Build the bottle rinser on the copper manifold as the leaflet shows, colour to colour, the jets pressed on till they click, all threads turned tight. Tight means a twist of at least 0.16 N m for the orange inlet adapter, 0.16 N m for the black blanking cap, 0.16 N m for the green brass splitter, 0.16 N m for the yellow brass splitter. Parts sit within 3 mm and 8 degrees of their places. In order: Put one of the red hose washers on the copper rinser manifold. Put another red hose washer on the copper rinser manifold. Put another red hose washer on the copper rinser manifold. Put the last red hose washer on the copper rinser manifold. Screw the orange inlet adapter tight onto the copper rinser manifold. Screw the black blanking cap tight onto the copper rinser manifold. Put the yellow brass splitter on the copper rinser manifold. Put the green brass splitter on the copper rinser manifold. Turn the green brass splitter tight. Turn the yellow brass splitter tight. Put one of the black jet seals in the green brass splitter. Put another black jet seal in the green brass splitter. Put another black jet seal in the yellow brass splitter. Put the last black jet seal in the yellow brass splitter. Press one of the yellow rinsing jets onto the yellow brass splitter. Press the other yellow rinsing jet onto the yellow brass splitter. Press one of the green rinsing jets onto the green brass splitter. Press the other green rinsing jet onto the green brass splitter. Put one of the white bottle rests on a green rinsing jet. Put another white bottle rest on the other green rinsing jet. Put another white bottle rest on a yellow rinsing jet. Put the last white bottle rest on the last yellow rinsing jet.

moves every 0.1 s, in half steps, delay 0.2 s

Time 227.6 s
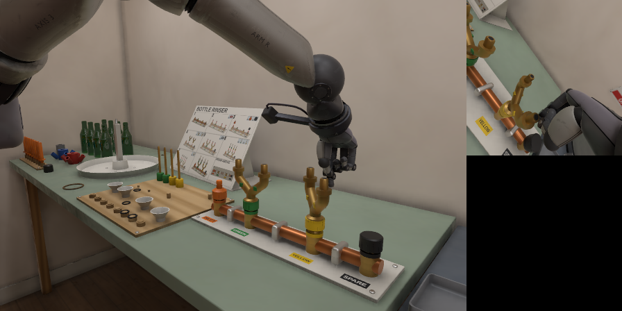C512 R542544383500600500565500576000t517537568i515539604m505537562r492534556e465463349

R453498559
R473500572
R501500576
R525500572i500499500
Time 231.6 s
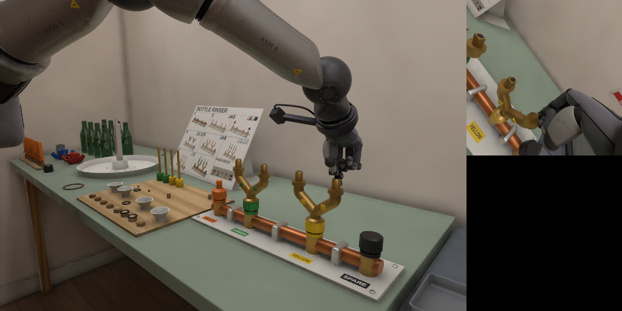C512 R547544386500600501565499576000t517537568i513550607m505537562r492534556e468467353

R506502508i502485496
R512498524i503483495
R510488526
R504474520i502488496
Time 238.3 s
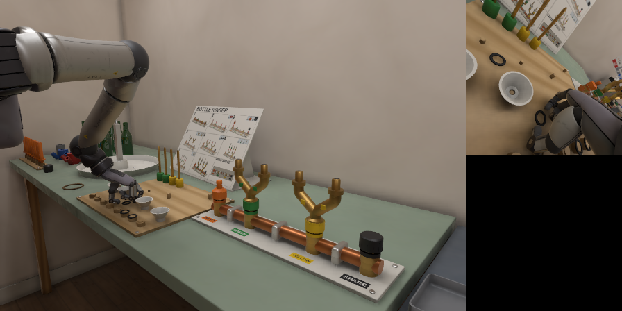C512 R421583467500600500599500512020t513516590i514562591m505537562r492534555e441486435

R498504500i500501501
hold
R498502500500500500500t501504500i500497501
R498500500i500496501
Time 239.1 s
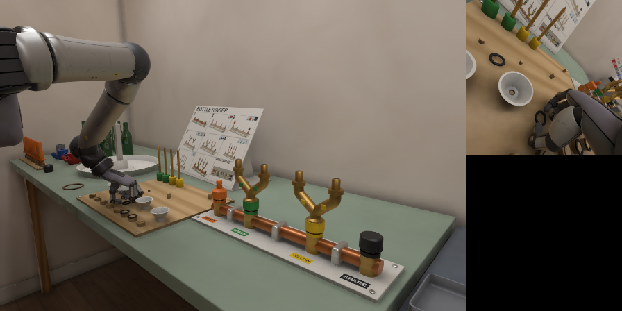C512 R421583467501600500599499512014t514520590i514558591m505537562r492534555e441487435

Rt500502500
Rt500499500i500499500
Rt500500499m500500498r500500498
Rt500501499i500498499m500500497
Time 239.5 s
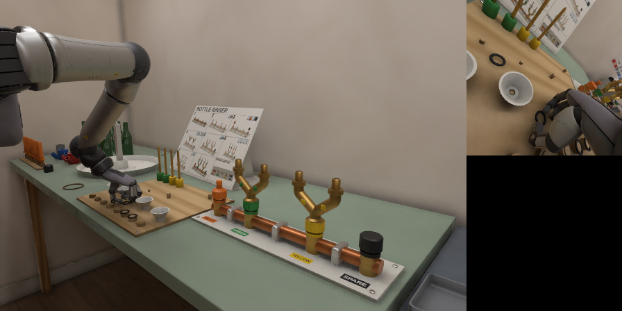C512 R421583467500600500599500512011t514522591i515554592m505537562r492534555e441486435

Rt500502499r500500497
Rm500500498
Rm500500498r500501498
Rt500501500i500498500
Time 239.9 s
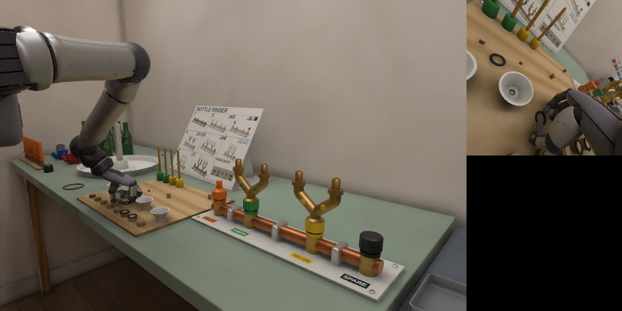C512 R421583467500600500599500512010t514523590i515554591m505537560r492534553e441486435

R500498498
R500490498t500501500
R500484500t500502500
R498478500i500498500
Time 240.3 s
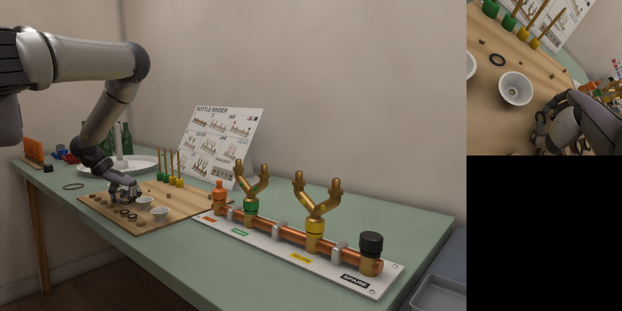C512 R421583467500600500599500512009t514523590i515553591m505537558r492535552e441486435

R498474500t501502500
R498466498
R498460500500498500500t501502499i501497499
R498466498500490500500t500503499
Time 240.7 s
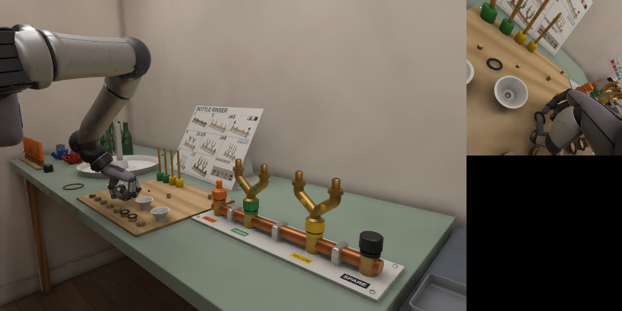C512 R421579467500600500599500512008t514524590i515552592m505537558r492535552e442484434

R494478496500482500500
R490490492502470500500
R488496492502464500500
R488500490502460500500
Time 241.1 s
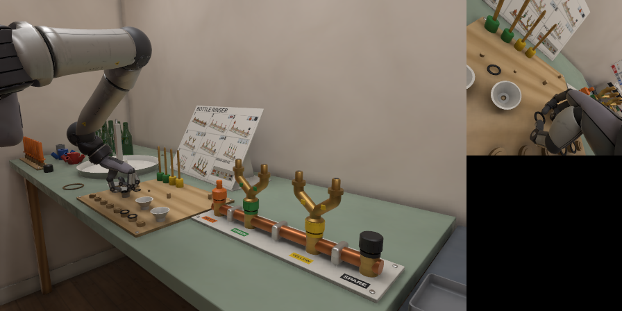C512 R421574466500600500598500519006t514525590i515551592m505537558r492535552e443479433

R490500492502458500500
R490502492500458500500
R490502492500458502500
R490502492500458502500
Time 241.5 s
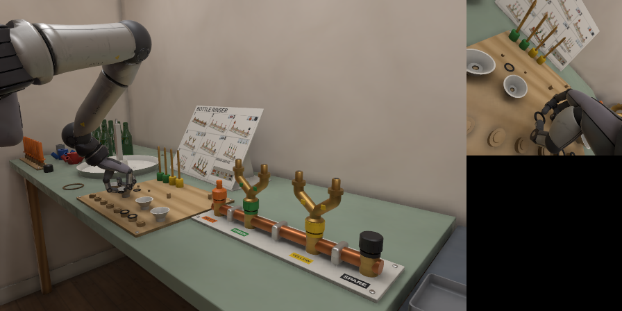C512 R419574465500600502590499543006t514525590i515551592m505537558r492535552e443476432

R490502492502458502500
R490502492502458502500
R490502494502458500500
R490502492502458500500e510492488
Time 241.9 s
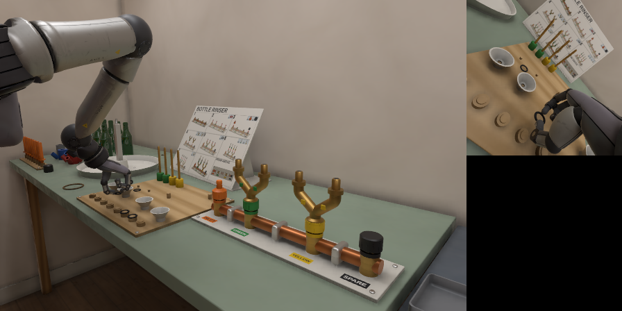C512 R417574463499600502576500565006t514525590i515551592m505537558r492535552e444473430

R490502492500458502500e512494486
R490502492500458502500e516492484
R490502494500458502500
R490504492502458502500
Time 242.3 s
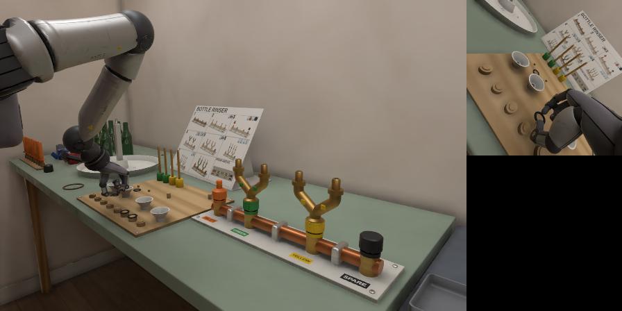C512 R415575462498600502556500583006t514525590i516551592m505537558r492535552e446471428

R490504492502458502500
R490506492500458502500
R490508494500462502500
R492508494500470502500
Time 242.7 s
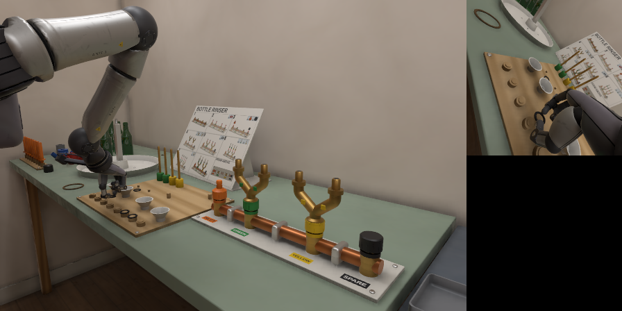C512 R414575461496600502533500594006t514525590i516551592m505537558r492535552e448470426

R494508496500478500500
R498504498500488500500
hold
hold
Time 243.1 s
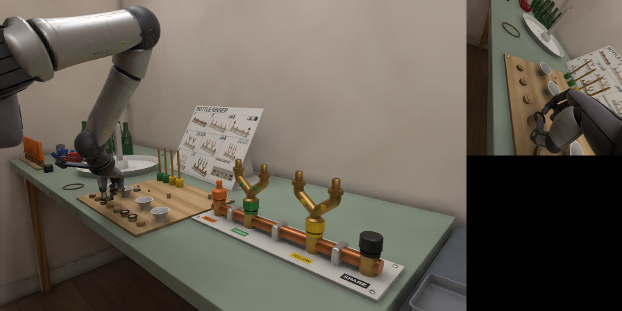C512 R413577460495600501515500599006t514525590i516551592m505537558r492535552e450470424

hold
R498504502498500502500
R498508502498500506500
R498512502
R498512500
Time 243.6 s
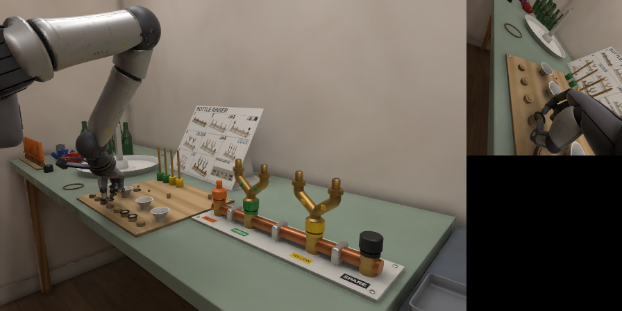C512 R412578460494600500514500599006t514525590i516551592m505537558r492535552e450471424

R498512498
R498508500
hold
hold
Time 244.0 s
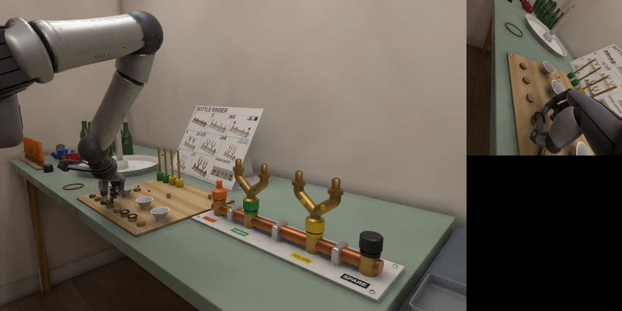C512 R412580460492600500514501599006t514525590i515551592m505537558r492535552e451473424

hold
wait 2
Rt500501500i500499500
Rt500499500i500501500
Rt500497500i500502500
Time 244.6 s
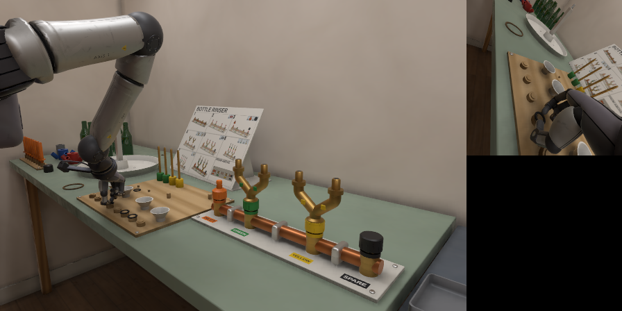C512 R412580460492600500514501599006t514525590i516551592m505537558r492535552e451473424

Rt500496501i500504500
Rt499493500i499511500m500500502r500500501
Rt499491501i498509500m500500503r500499503
Rt499492501m500500503
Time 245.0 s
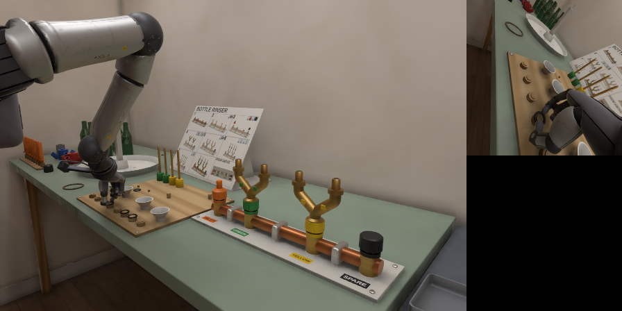C512 R412580460492600500514501599010t514523590i515554592m505537558r492535552e451473424

Rt500498500i499502500m500500503
Rr500500501
Rr500500501
hold
hold
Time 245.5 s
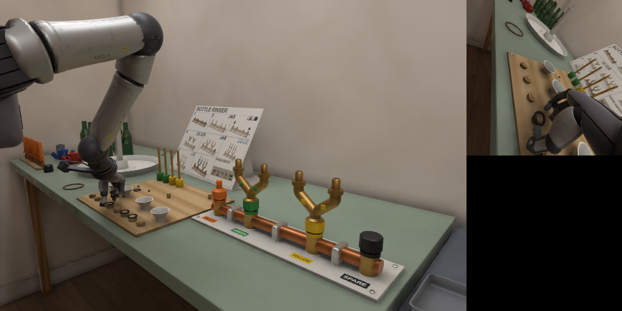C512 R412580460492600500514501599020t514516590i514562592m505536562r492534555e451473425

R498488500
R498474500
R498456500
R500446502500498500500
R504446518500490498500
R505456538500478498500
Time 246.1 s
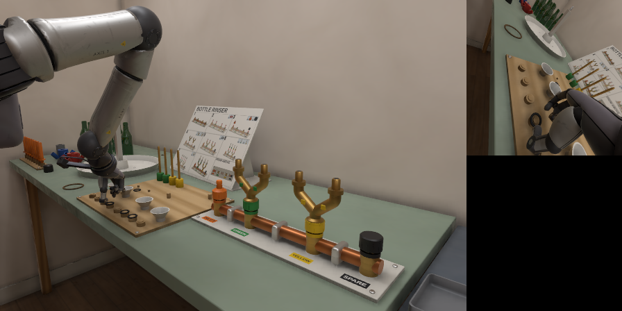C512 R412576460492600500514501599020t514516590i514562592m505536562r492534555e451470423

R509474556500468498500
R509488564500462498500
R511500562500458496500
R511504560502458496500
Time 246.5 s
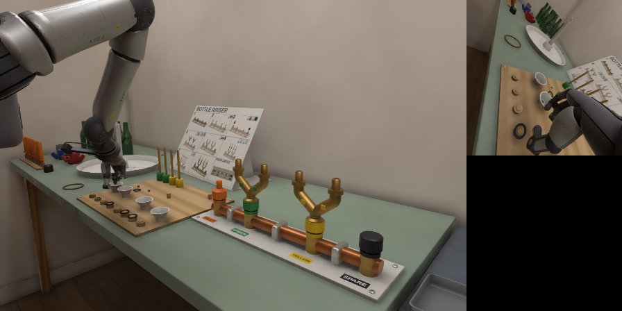C512 R413568465494600499503501600020t514516590i514562592m505536562r492534555e448461421

R511506556502458496500
R511506554502458496500
R509506552502458498500
R509508554502458498500
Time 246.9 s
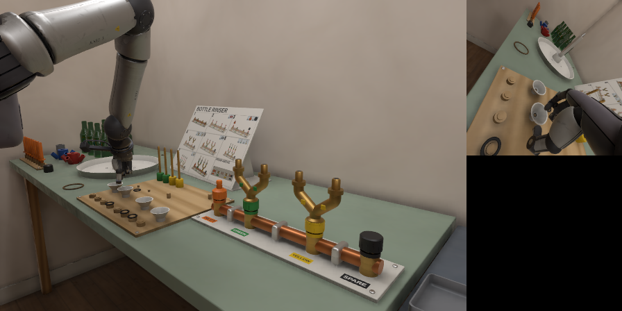C512 R415569476496600498477501597020t514516590i514562592m505536562r492534555e448463422

R509510556502460498500
R509512558502460496500
R509516558502460496500
R509520556504462498500
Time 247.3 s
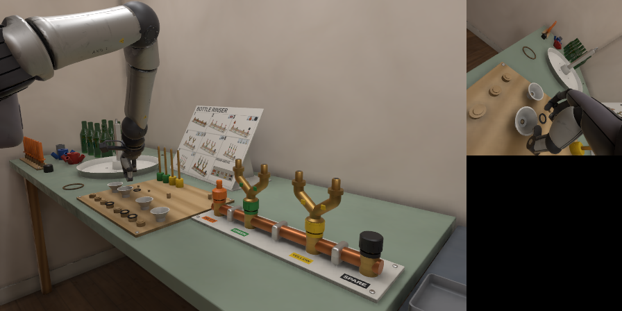C512 R417570486498600499453500588020t514516590i514562592m505536562r492534555e450470424

R509526544504470498500
R506528528502480500500
R502520514
R498510506500496500500
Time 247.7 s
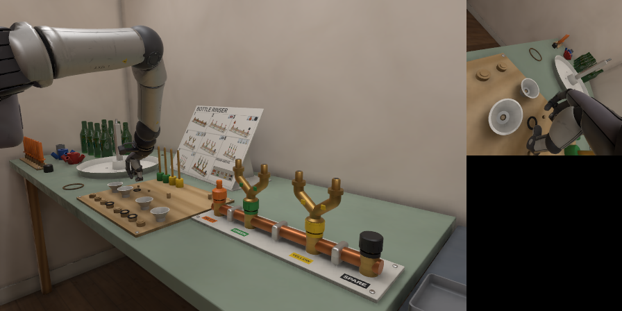C512 R420574496500600500434500575020t514516590i514562592m505536562r492534555e451481427

hold
R498498500
hold
R500500498
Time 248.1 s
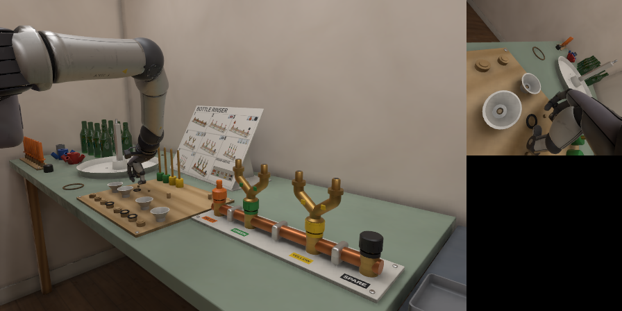C512 R420577498500600500430500571020t514516590i514562592m505536562r492534555e450485428

R500512498
R500524498
R500530500
R498526500
R498520500
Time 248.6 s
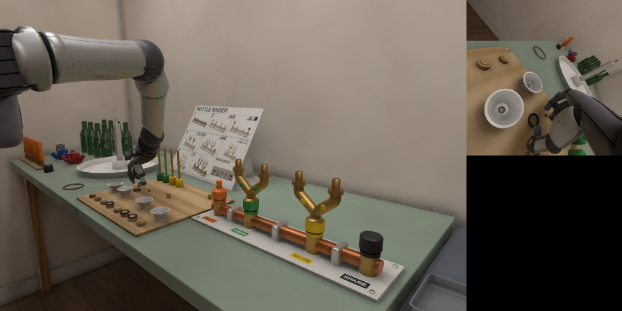C512 R420579498500600500430500572020t514516590i514562592m505536562r492534555e450487428

R498514500
hold
R500504500
hold
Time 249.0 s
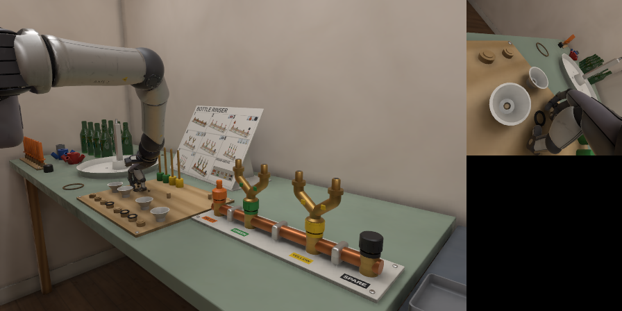C512 R420583498500600500430500572020t514516590i514562592m505536562r492534555e450491429

R500502498
Ri500501501
hold
Rt500504500i500497501
R500500498t500505500i500496501
R500496498t501504500
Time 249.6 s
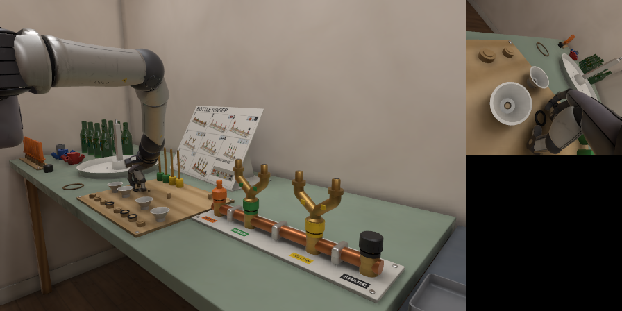C512 R420583498500600500430500572020t514516590i514562591m505536562r492534555e450491429

Rt501503500i501495500
Ri501495500
R498498500t500502500i501495500
Rt500502500i500495500
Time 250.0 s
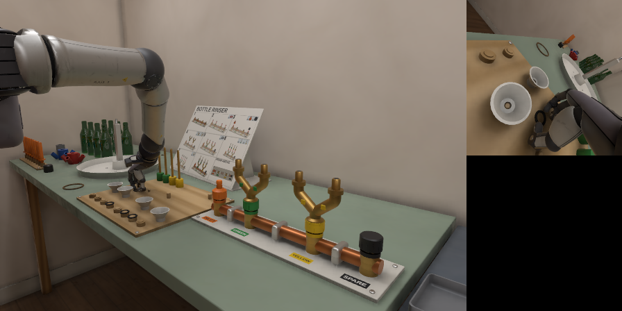C512 R420583498500600500430500572013t514521590i514557592m505536562r492534555e450490429

Rt500500499i500499499
Rt500500499i500499499m500500498r500500498
Rt500502499i500498499m500500497
Rr500500497
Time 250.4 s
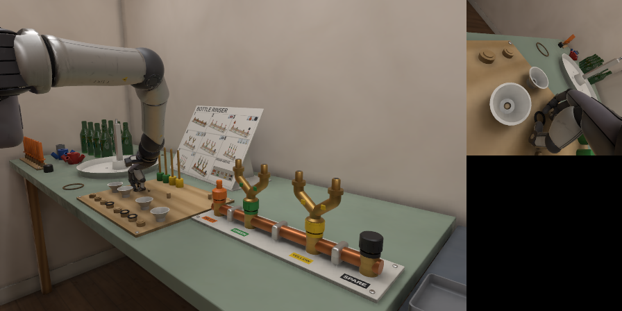C512 R420583498500600500430500572010t514522590i515553591m505536562r492534555e450490429

Rm500500498
Ri500498500m500500498r500501498
Rt500501500i500498499
R498498500
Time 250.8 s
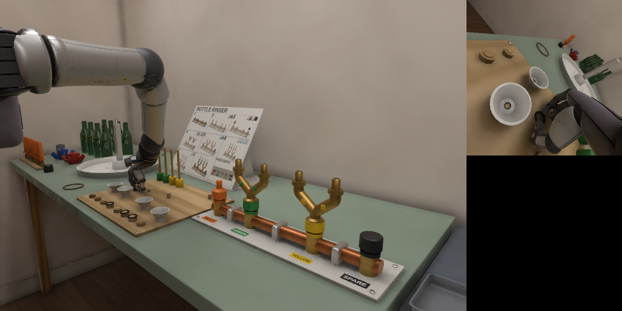C512 R420583498500600500430500572008t514524590i515552591m505537559r492534552e450490429

R498492500t500502500i500498499
R498484500
R500476498i500498500
R500472498
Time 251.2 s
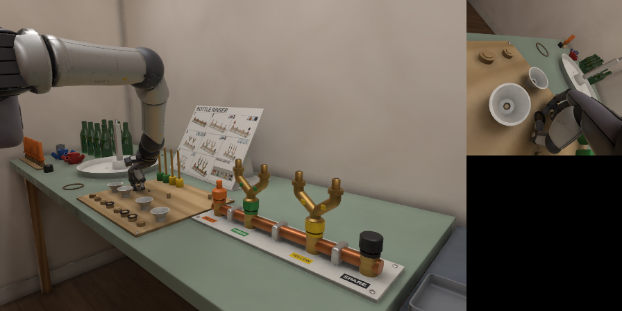C512 R420582498500600500430500572007t515524590i515552591m505536558r492535551e450490429

R500466500i500497499
R496460498500502500500t500502499
R492456490500510500500
R486460476500518500500
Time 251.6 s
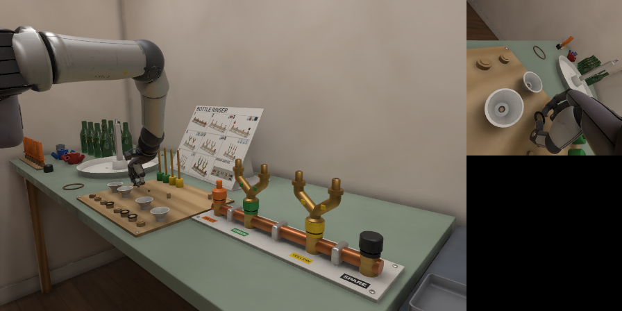C512 R420577498500600500430500572007t515524590i515551591m505536558r492535551e450486428

R481472462500530500500
R475484452498536502500
R473494448498540502500
R475498450498542502500
